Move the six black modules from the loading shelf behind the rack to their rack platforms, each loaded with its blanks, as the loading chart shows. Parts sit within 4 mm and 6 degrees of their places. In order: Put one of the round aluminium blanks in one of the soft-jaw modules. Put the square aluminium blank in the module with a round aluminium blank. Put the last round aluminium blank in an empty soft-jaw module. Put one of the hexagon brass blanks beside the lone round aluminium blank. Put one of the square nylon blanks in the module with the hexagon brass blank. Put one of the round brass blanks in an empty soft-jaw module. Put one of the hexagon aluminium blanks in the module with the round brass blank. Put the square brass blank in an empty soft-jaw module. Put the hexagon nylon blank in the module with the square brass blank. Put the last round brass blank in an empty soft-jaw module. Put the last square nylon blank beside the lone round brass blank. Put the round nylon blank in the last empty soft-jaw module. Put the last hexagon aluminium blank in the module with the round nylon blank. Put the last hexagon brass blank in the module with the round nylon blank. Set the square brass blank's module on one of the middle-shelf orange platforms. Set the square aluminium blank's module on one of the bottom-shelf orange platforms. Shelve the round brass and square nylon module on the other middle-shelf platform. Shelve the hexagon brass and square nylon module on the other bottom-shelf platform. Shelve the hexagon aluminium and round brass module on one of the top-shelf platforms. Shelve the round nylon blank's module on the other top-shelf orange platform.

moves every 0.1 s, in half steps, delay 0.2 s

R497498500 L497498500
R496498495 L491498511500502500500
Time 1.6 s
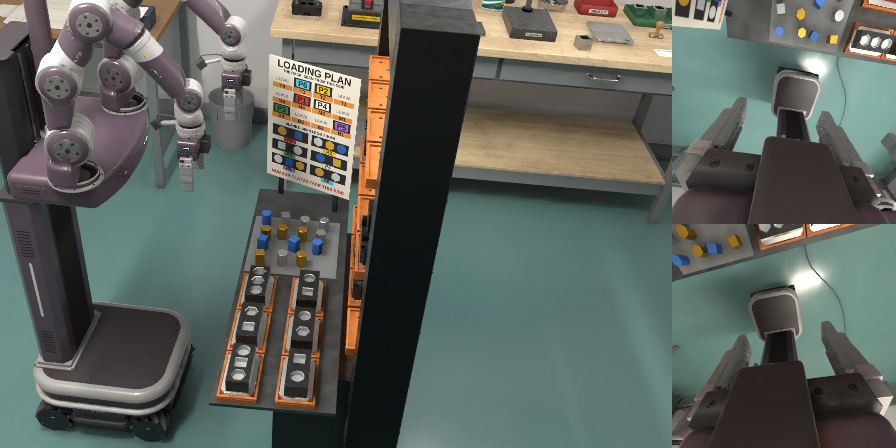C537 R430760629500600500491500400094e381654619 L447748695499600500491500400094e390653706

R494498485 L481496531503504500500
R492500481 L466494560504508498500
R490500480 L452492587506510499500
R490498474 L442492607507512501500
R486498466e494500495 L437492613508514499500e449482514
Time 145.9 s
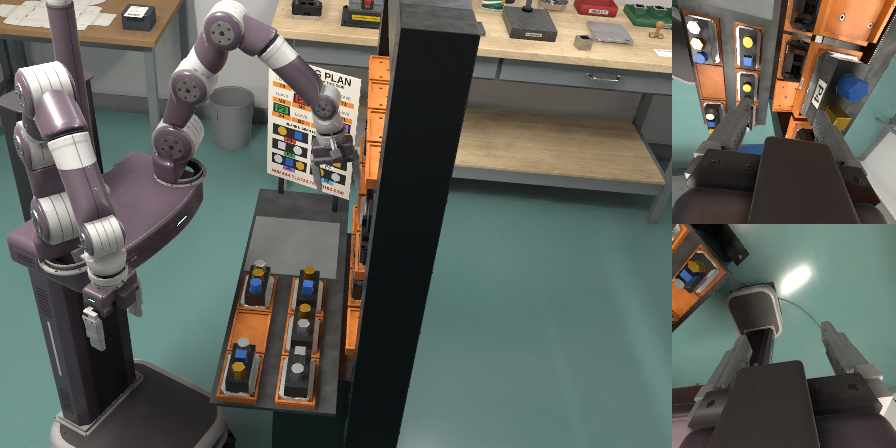C537 R414760494500600500453500412094e385653533 L515752611513599499599487495084e452654620

L480590398499500512496
L484592397499500507495
L484592397499500504500
L484590397500500503500
L487590396499500502500
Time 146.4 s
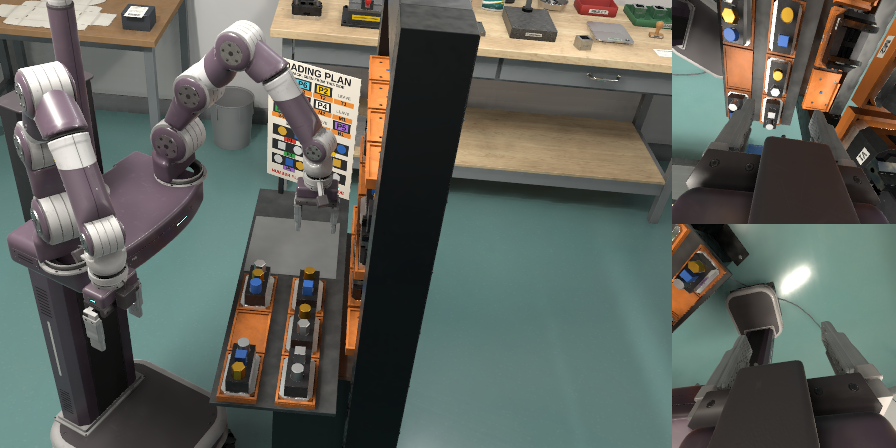C537 R414760494500600500453500412094e385653533 L507773587500600501600500495073e465664604

L487592396
L487592396
L487590396
L487592399
L487596406
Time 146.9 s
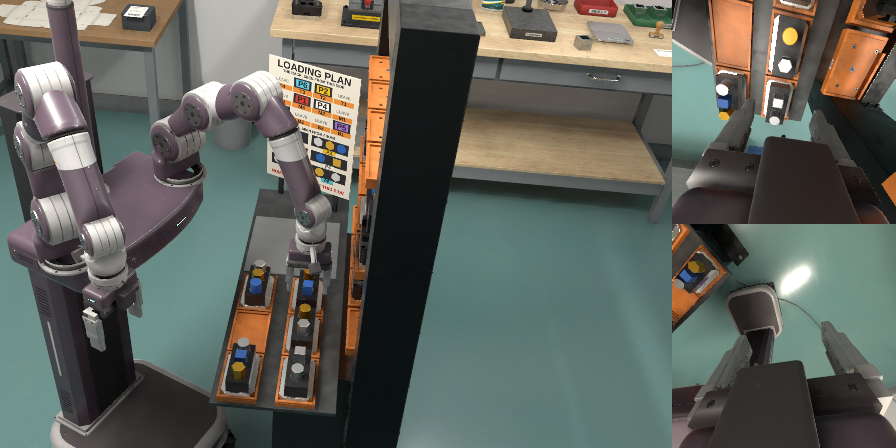C537 R414760494500600500453500412094e385653533 L504795563499600502600501495073e472680587

L492602433
L495604464
L497586485
L498560496
L499532502
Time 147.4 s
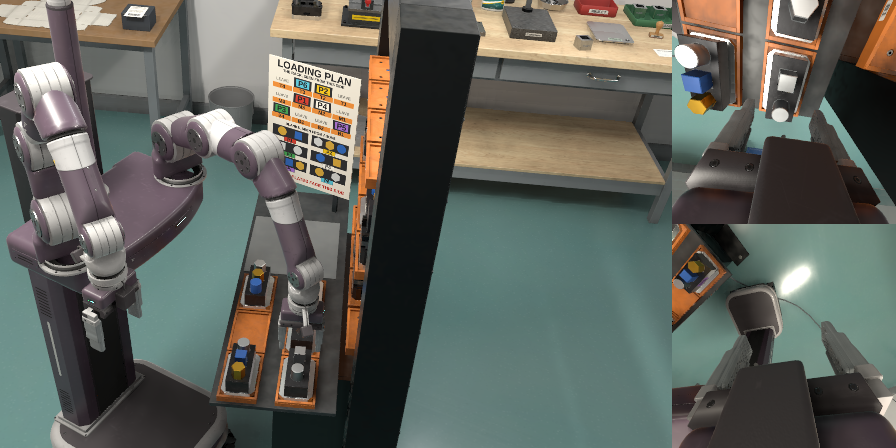C537 R414760493500600500453500412094e385653533 L502821543499600502600501495073e475706571

hold
L499500502
hold
hold
hold
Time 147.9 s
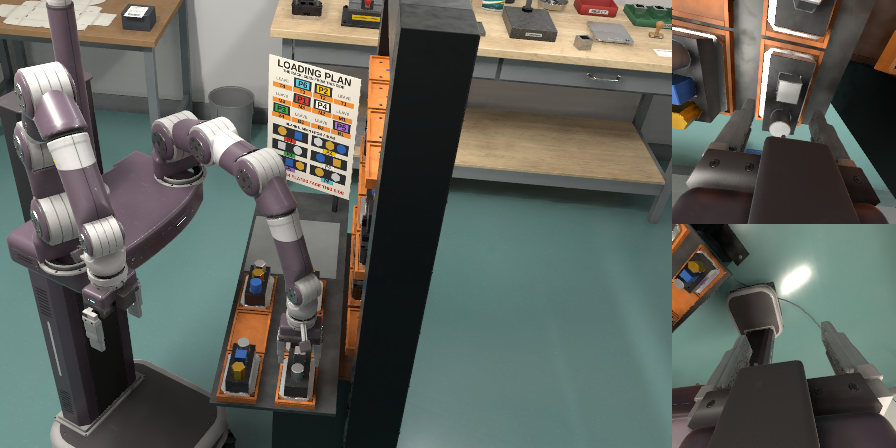C537 R414760494500600500453500412094e385653533 L502829543499600501600501495073e476713570

hold
L500498503
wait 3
L499518502
L499538502
L499546502
L499540502
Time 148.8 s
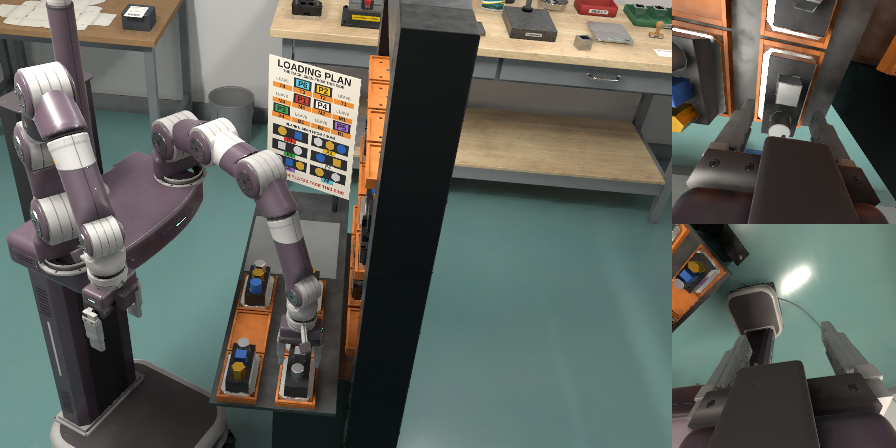C537 R414760494500600500453500412094e385653533 L502833543499600501600501495073e477717569

L499526502
hold
hold
L499498502500500500460
L499498502500500500460
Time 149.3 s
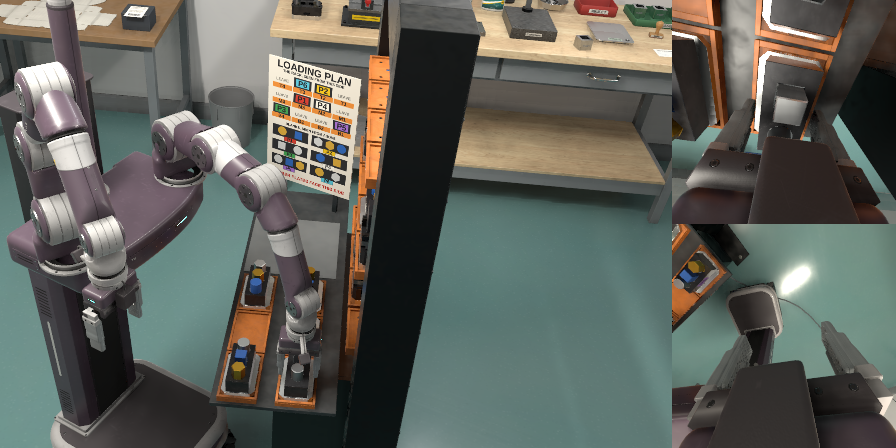C537 R414760494500600500453500412094e385653533 L502839543500600501600500495073e477722569

L499498502500500500460
L499498502500500500490
L499494502500500500490
L499480502500500500490
L499458502
L501428498
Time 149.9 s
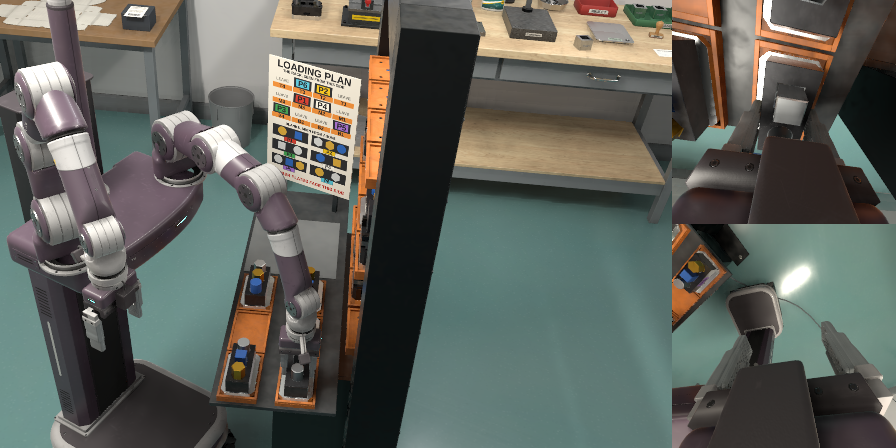C537 R414760494500600500453500412094e385653533 L502839543499600501600501495056e477721569

L500402500
L501398506
L502406517
L502434542
L507456569
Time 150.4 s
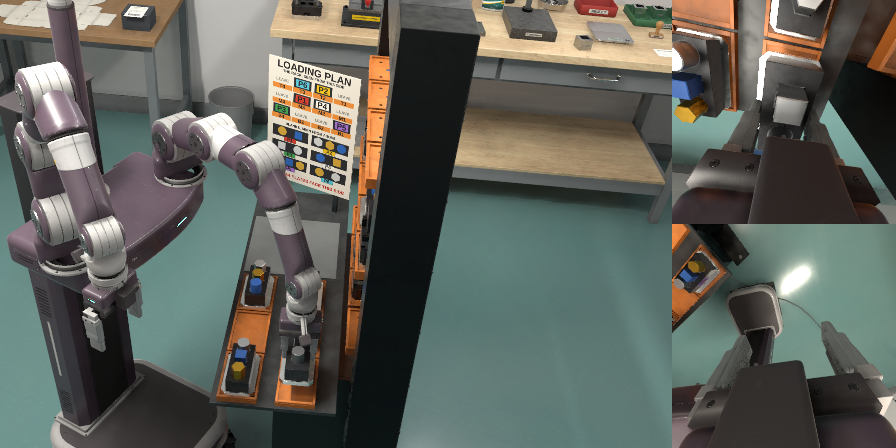C537 R414760494500600500453500412094e384653533 L502823543500600501600501495056e475706571

L507478599
L509486616
L506492626
L507490627500500500500
L507492627
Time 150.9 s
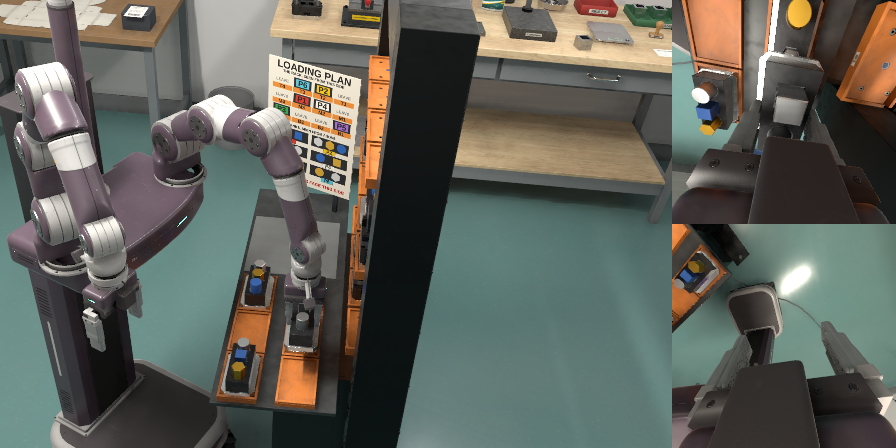C537 R414760494500600501453501412094e385653533 L504814567500600500600500495056e480692586

L509492626
L507492627
L507492627
L506492626
L506492626
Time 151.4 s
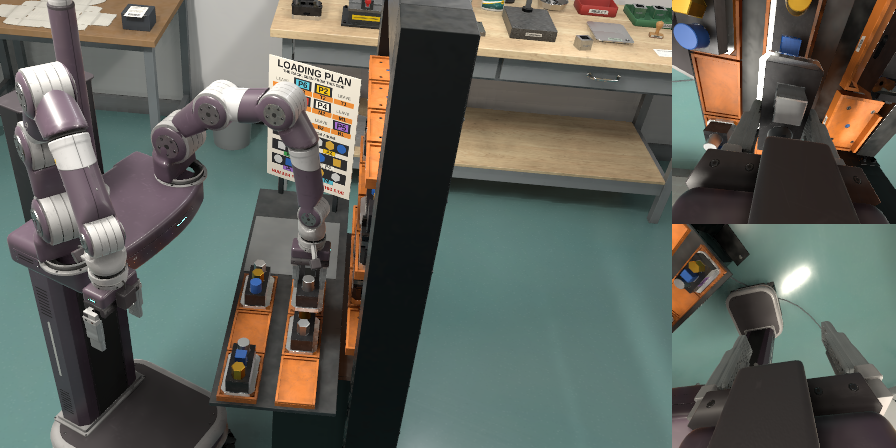C537 R414760494500600500453501412094e385653533 L506814600499600500600501495056e487689609

L507490625
L507492625
L509492626
L507492627
L507490627
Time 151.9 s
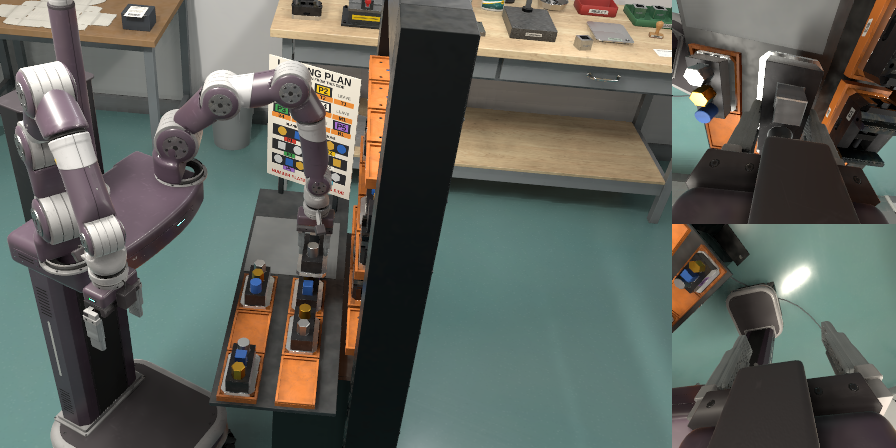C537 R415760494500600500453500412094e385653533 L508814633499600499600501495056e488689634

L509490626
L509490626
L510490627
L510490627
L514494622
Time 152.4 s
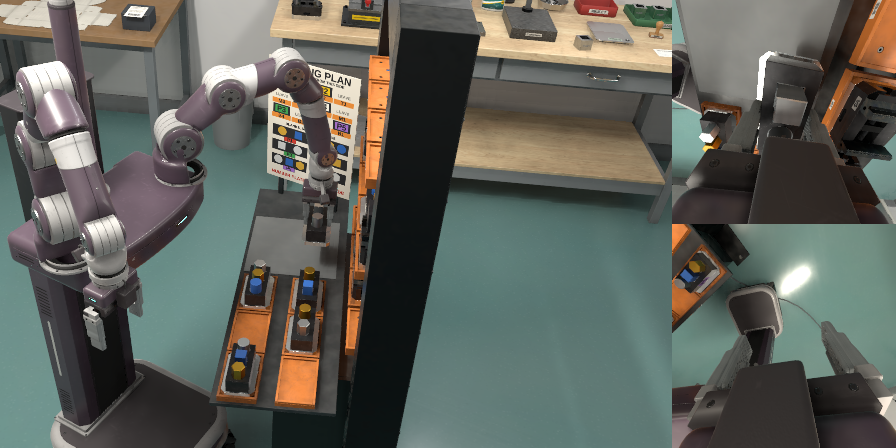C537 R415760494500600500453500412094e385653533 L510814666499600499600501495056e484693657

L525506601
L538516572504500498500
L539518541
L535514517502500497500
L519504502500500497500
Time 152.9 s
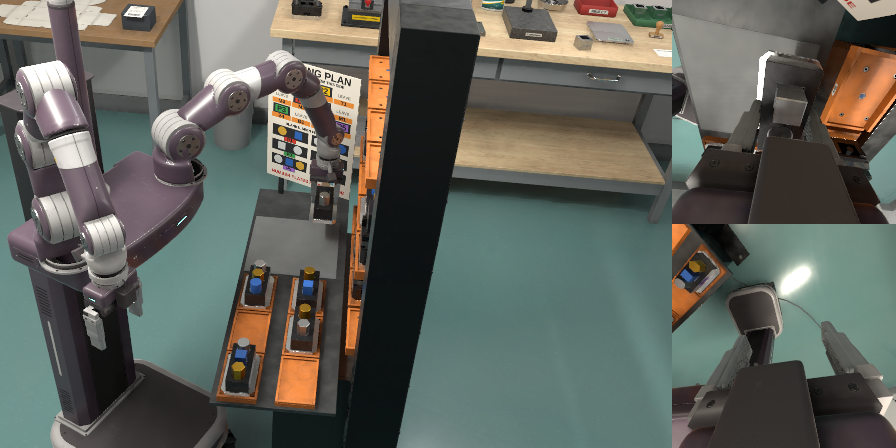C537 R415760494500600500453500412094e385653533 L517818692499600499600501495056e484705668

L507492501
hold
hold
hold
hold
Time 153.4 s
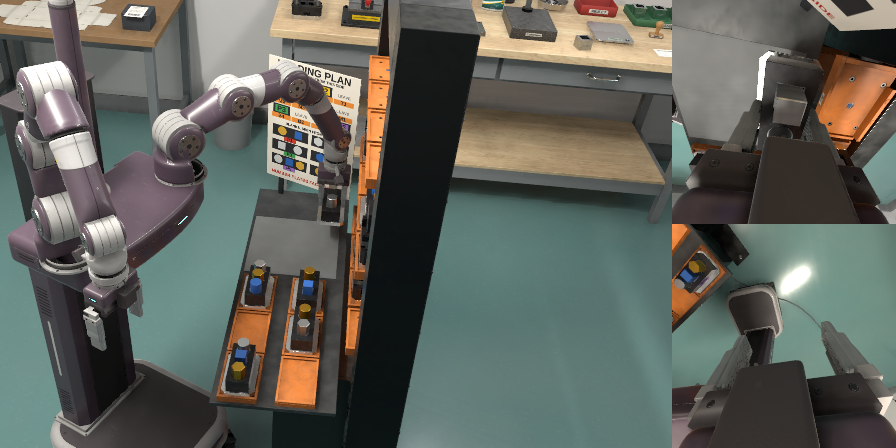C537 R414760494500600500453500412094e385653533 L520821693500600499600500495056e485708669

L497490498
hold
L497488498
hold
hold
hold
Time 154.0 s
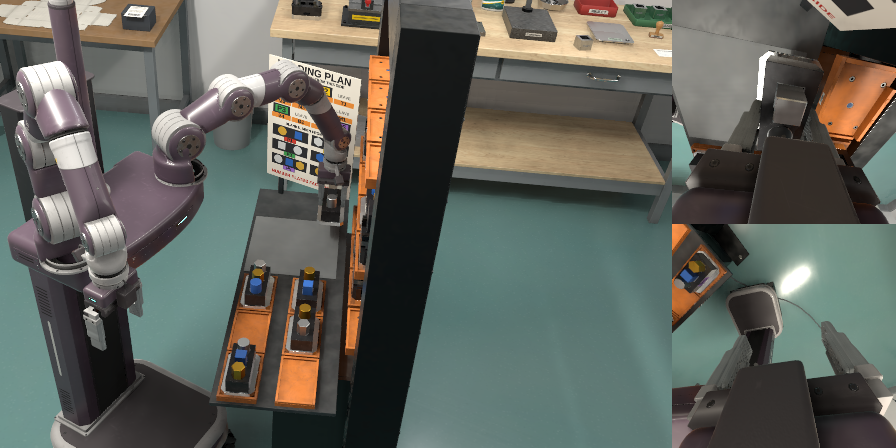C537 R415760494500600500453500412094e385653533 L520821693500600499600500495056e485708669

L514488498502500491500
L532486497502500481500
L549484495499500472500
L558482494497500468500
L564480496499500466500
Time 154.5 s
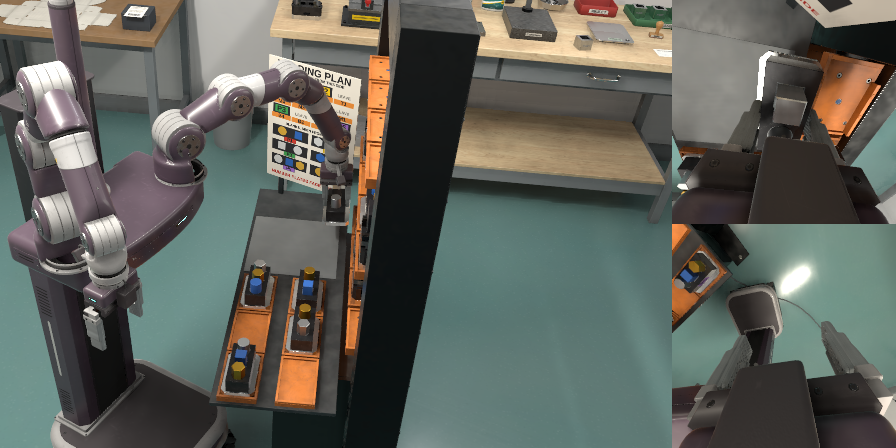C537 R415760494500600500453500412094e385653533 L527820692512599499599488495056e485707668

L562480498499500466500
L554480499499500469500
L544482499501500473500
L531490499501500483500
L521500499
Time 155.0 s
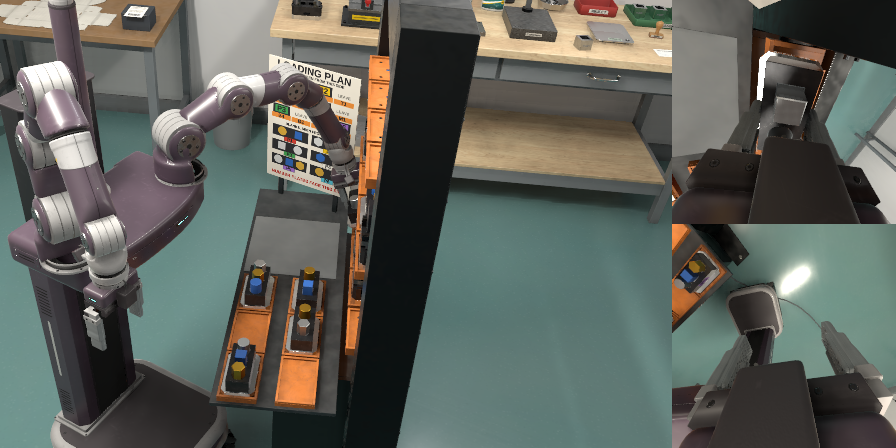C537 R415760494500600500453500412094e385653533 L542819691537593497593463496056e484710668

L510508500
L497510500
L490504500
L490496500
hold
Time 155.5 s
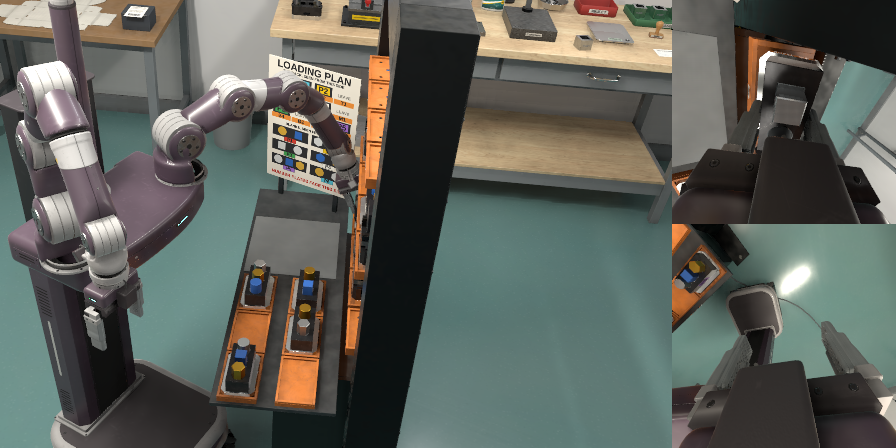C537 R415760494500600500453500412094e385653533 L545823691541591497591459496056e485715668

hold
hold
hold
hold
L494490498
hold
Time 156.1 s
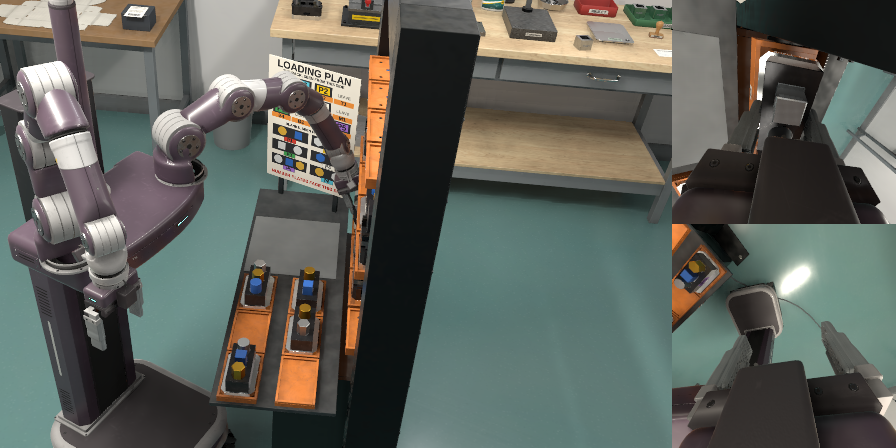C537 R415760494500600500453500412094e385653533 L545823691541591497591459496056e485715668

hold
hold
L496496499500500500506
L496502499
L500508500
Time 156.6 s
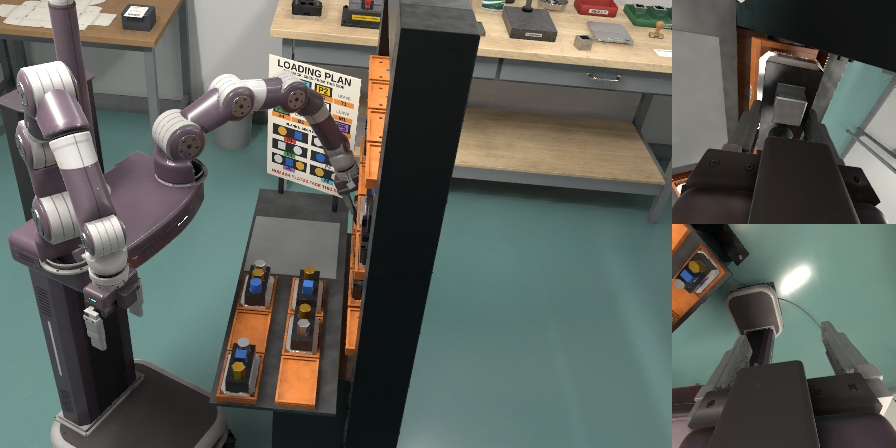C537 R415760494500600500453500412094e385653533 L545823691541591497591459496056e485715668

L504514498
L508520499
L510524497
L510526497500500497506
L508524496500502497506
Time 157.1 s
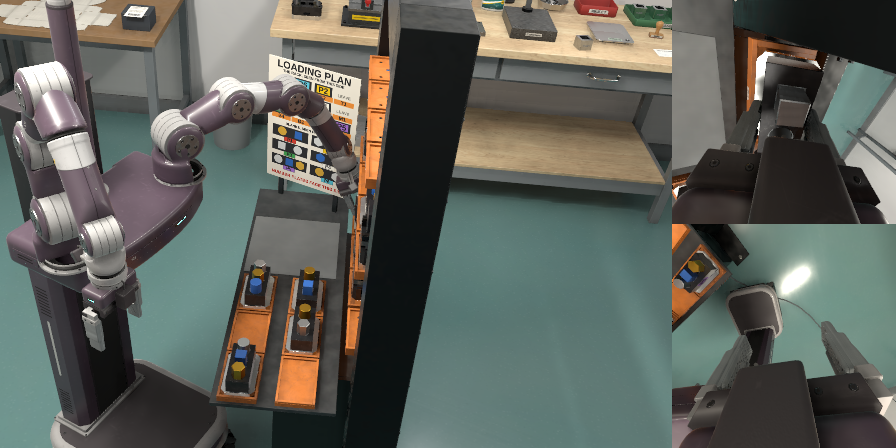C537 R414760494500600500453500412094e385653533 L547825691541591498591459496058e486718668

L507518498498500499506
L501508498499500502506
L500502497
L502506497500500497514
L500504497500500497509
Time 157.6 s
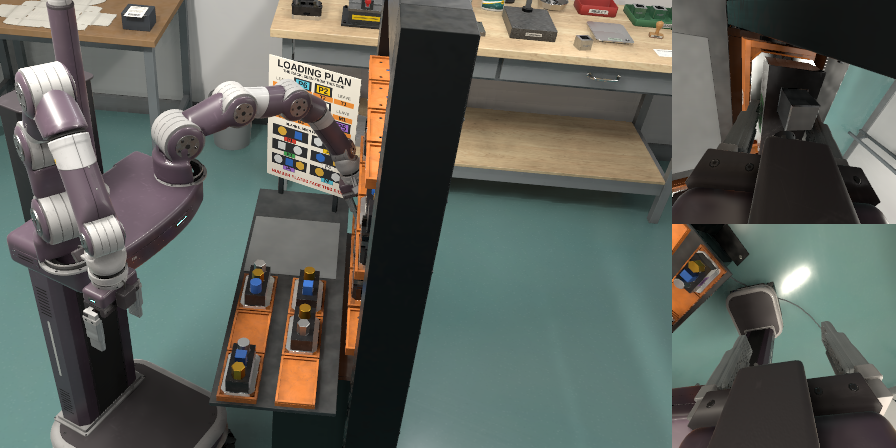C537 R414760494500600500453500412094e385653533 L549826691540592498592460496062e487721668

L497496498
L493482499498500499504
L487474500498500499513
L480456500
L474448498
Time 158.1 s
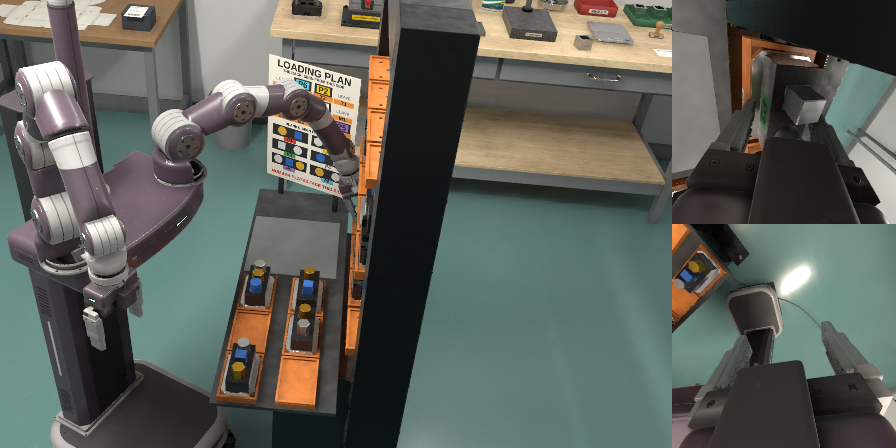C537 R414760494500600500453500412094e385653533 L548825691541591497591459496084e486718668

L481462498
hold
hold
hold
hold
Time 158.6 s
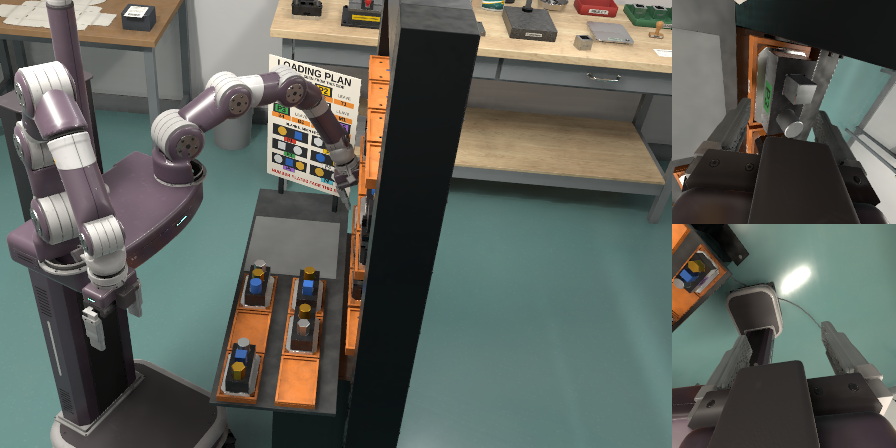C537 R414760494500600500453500412094e385653533 L545818691542591497591458496084e484711668

hold
L472492501503500510500
L445488503504500521500
L414482504503500532500
L388478501501500544500
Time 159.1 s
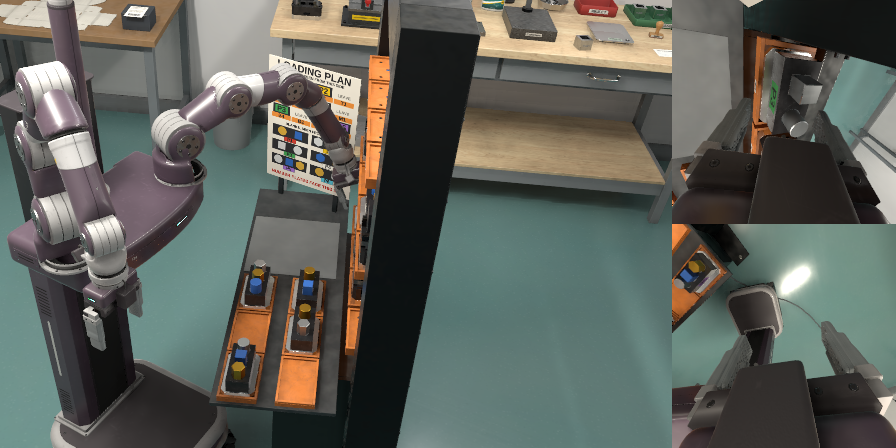C537 R414760494500600500453500412094e385653533 L539817691535594498594465495084e484707668

L379478482503500548500
L389486454504500544496
L424498415504500528500
L458508384500500513500
L476514368499500504496
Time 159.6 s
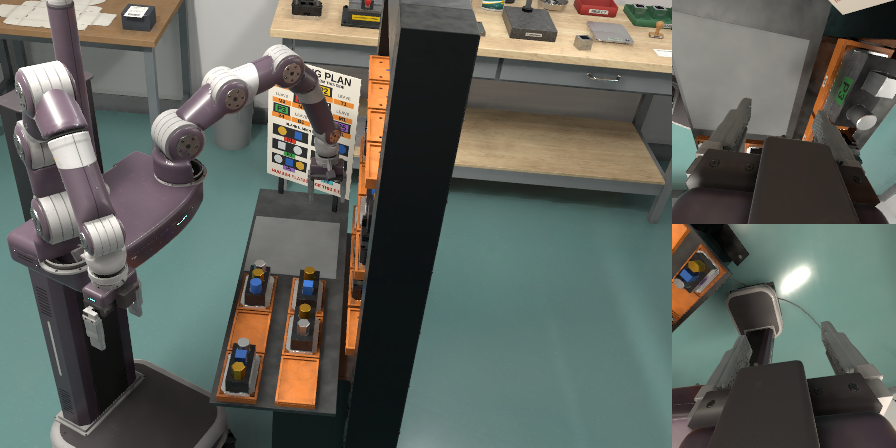C537 R414760494500600500453500412094e385653533 L513813682502600500600498495080e482695663

L483516362
L484518361499500502500
L484518361
L483516362
L483518365
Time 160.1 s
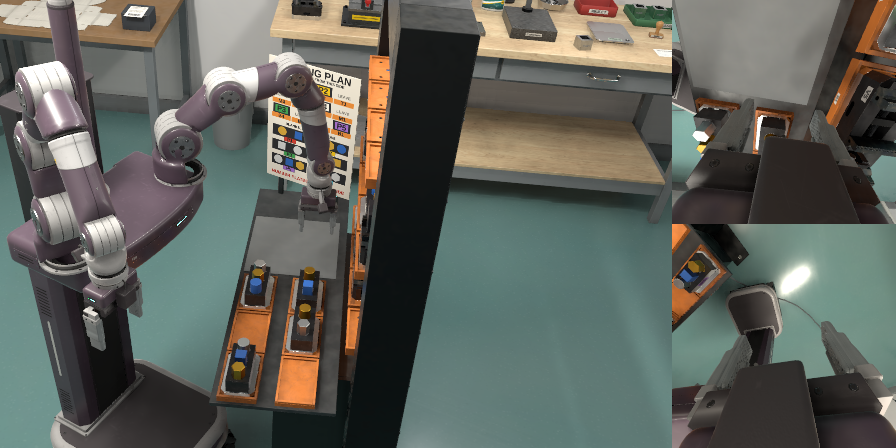C537 R414760494500600500453500412094e385653533 L509818647500600501600500495076e489693642

L486526375497500500503
L486532391
L490540429498500499497
L494542465
L497528488
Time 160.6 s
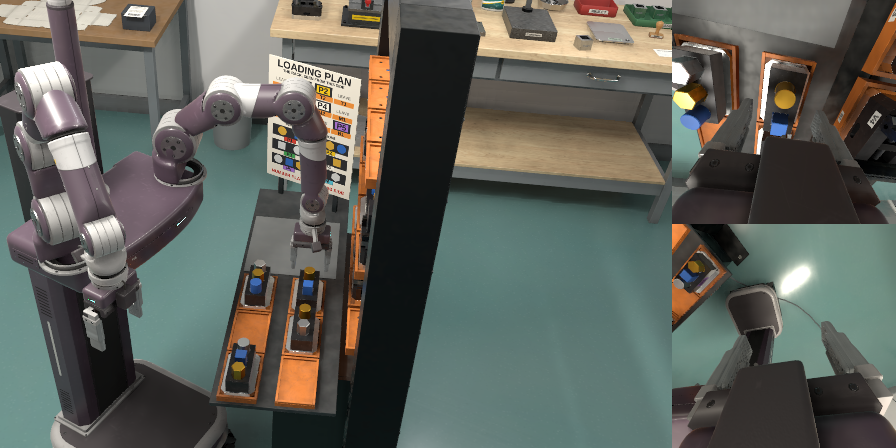C537 R414760494500600500453500412094e385653533 L505824620499600501600501495075e492697622

hold
hold
hold
hold
hold
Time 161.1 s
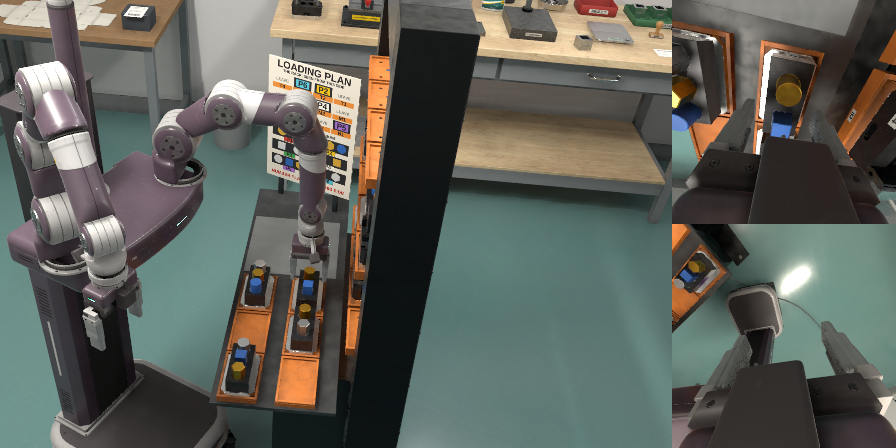C537 R414760494500600500453500412094e385653533 L505829617500600500600500495074e493702618

hold
hold
L499498502
L500500503
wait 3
L497516500
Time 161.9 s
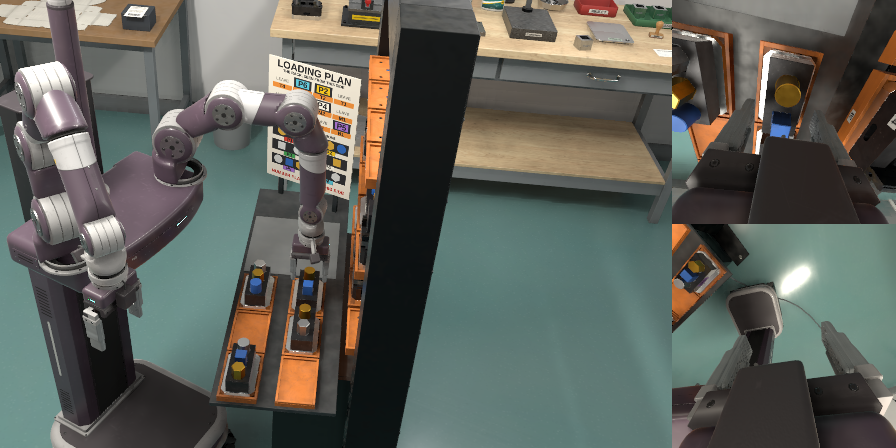C537 R414760494500600500453500412094e385653533 L505829618500600500600500495074e493703619

L497536500499500502500
L499544502
L500540500
L497524500
L497508500
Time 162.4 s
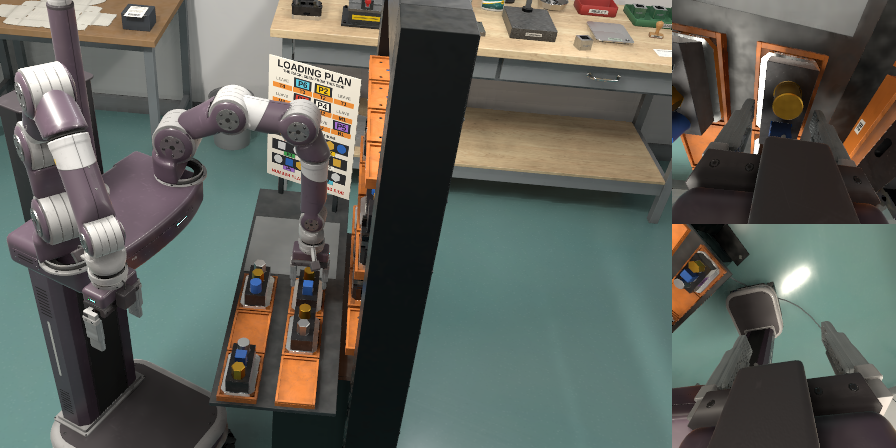C537 R415760494500600500453500412094e385653533 L505838618499600500600501495074e496711619

hold
L498498499498500499460
L500498500498500499460
L499498502500500500460
L499498502500500500490
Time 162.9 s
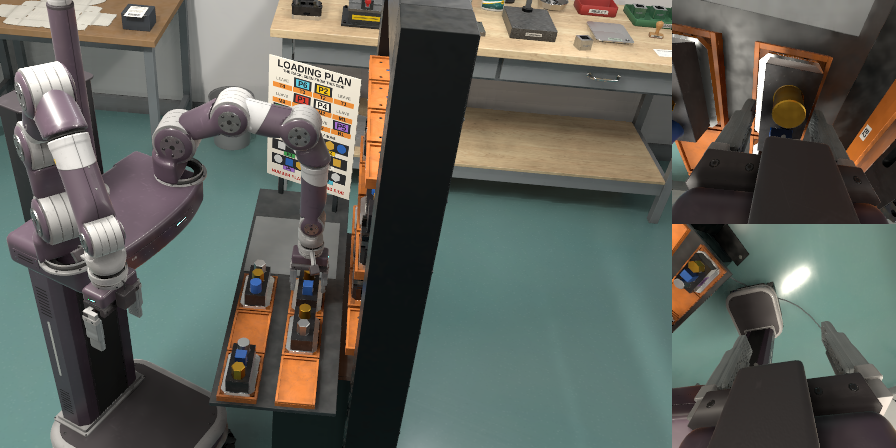C537 R414760494500600500453500412094e385653533 L505839618499600500600501495055e496712619

L499494502500500500490
L499480502500500500490
L499460502
L502428504
L497398510
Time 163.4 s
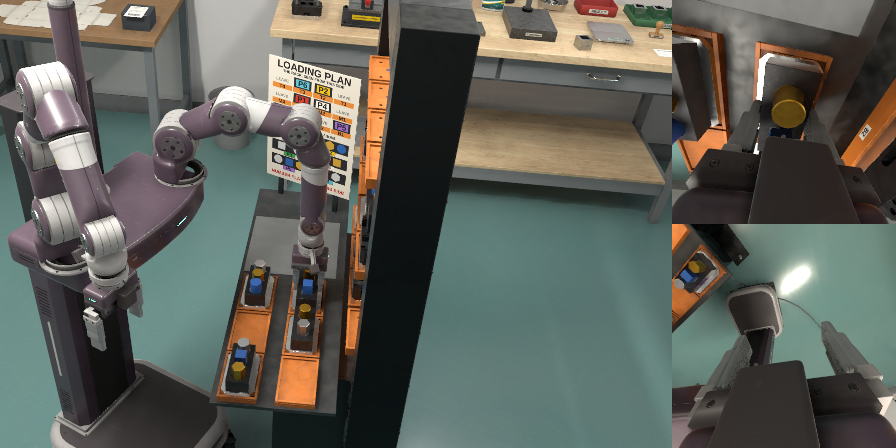C537 R415760494500600500453500412094e385653533 L506836618499600500600501495056e495709619

L502382527
L504380544
L505384555
L507384559
L506384561501500498500
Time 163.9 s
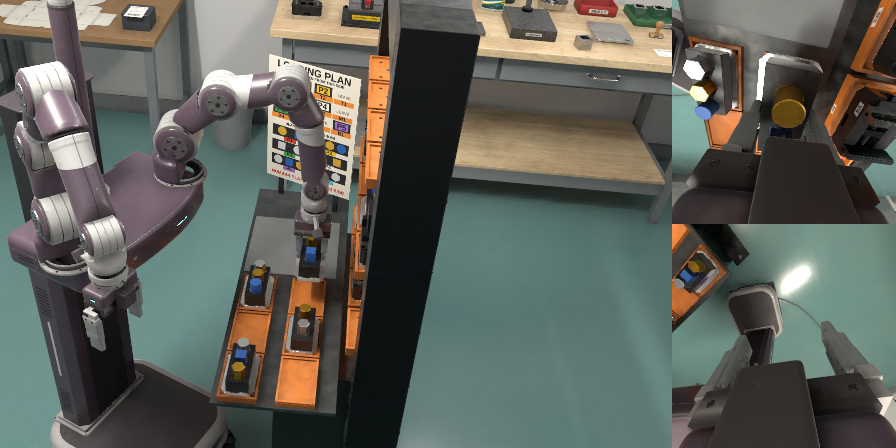C537 R414760494500600500453500412094e385653533 L506809626499600500600501495056e485685626

L509382560501500496500
L507384559503500492500
L509384560503500490500
L507384559501500488500
L510386556500500487500
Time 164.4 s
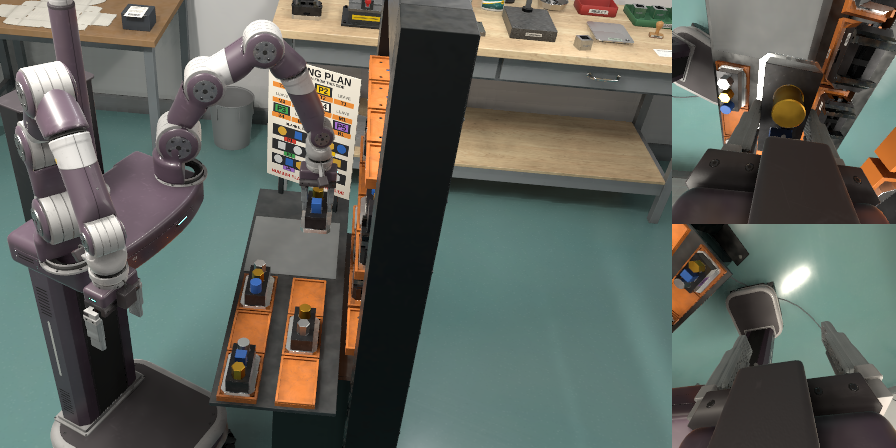C537 R415760494500600500453500412094e385653533 L509780642503600500600497495056e468665634

L514396551500500487500
L517410544499500489500
L521436532501500493500
L524460518502500494500
L515478507
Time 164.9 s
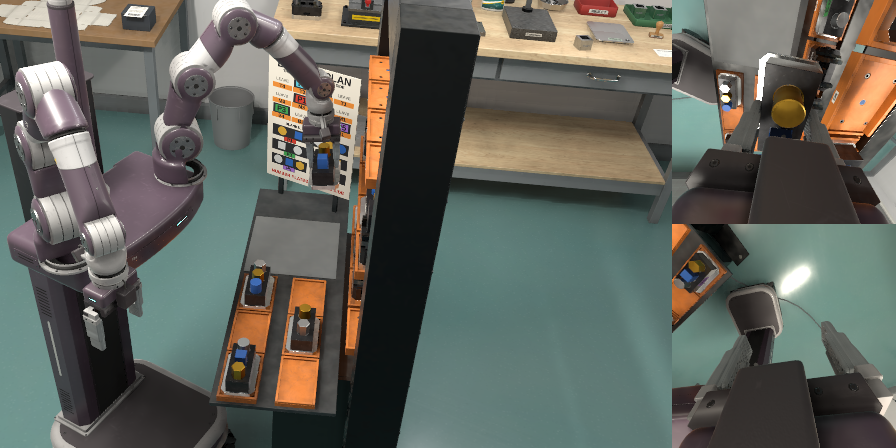C537 R414760494500600500453500412094e385653533 L513758654512599498599488495056e455657637

L504486501
hold
hold
hold
hold
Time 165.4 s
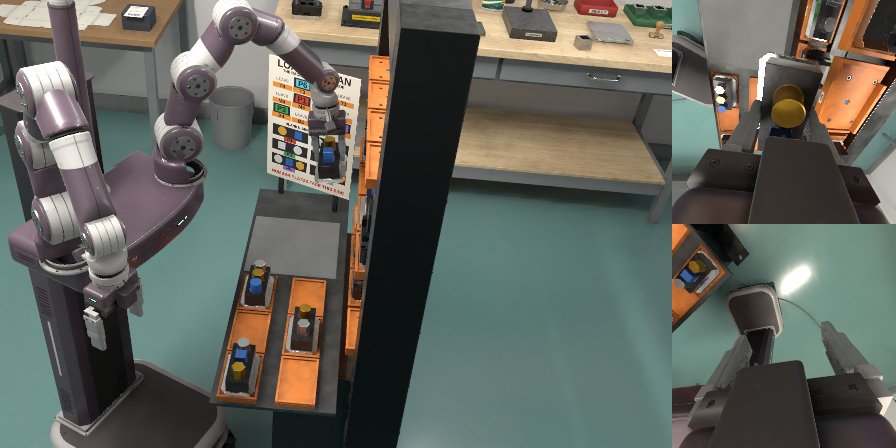C537 R415760494500600500453500412094e385653533 L515757655513599499599487495056e455657637

hold
L495488496
hold
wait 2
L511488499501500496500
L530488498501500488500
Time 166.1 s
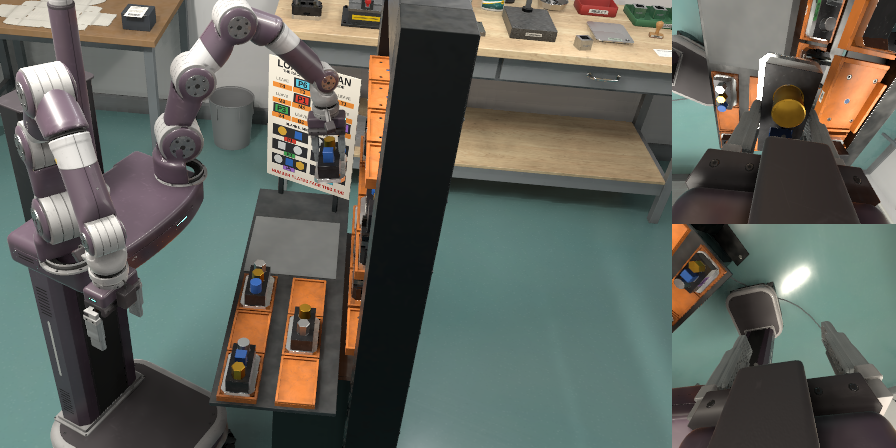C537 R415760494500600500453500412094e385653533 L515756655513599499599487495056e455657637

L552486495500500480500
L568484494500500477500
L579480496500500474500
L582480495499500472500
L566480496498498476500
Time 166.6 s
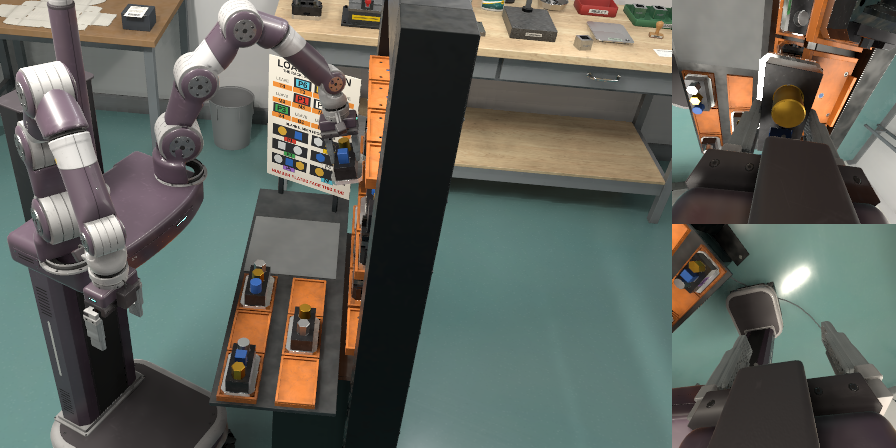C537 R415760494500600500453500412094e385653533 L528756654526596499596474495056e458658637

L546484496501500483500
L530492498501500488500
L520500498
L506508499
L497510500
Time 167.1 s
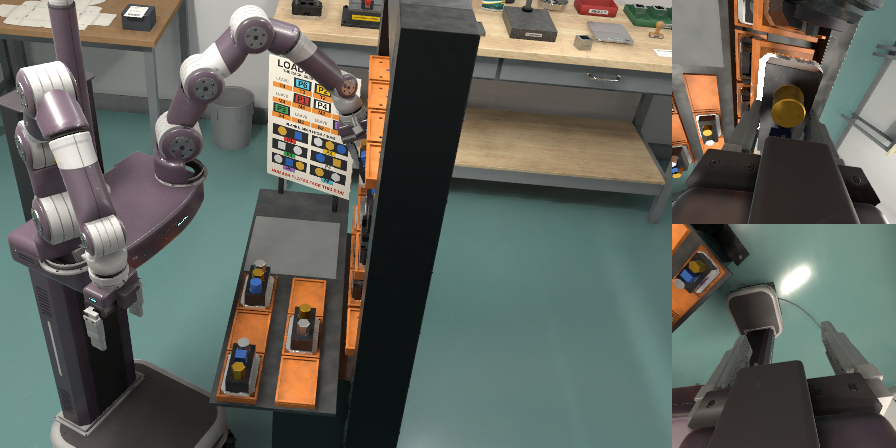C537 R415760494500600500453500412094e385653533 L544756653540591498591460495056e465663638

L490502500
L487494500
hold
hold
hold
